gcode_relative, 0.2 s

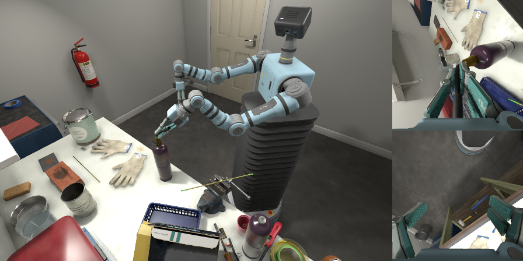R 552 -212 1126, 0 0 -100, 0 100 0, 120. L 657 232 1233, 76 9 -64, -65 2 -76, 8. Camera 525 920 1808, -4 -76 -64, -100 8 -4

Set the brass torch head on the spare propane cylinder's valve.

T2 G91 G1 X1.6 Y3.0 Z0.0 A0.1 B0.0 C-8.6 S0.0
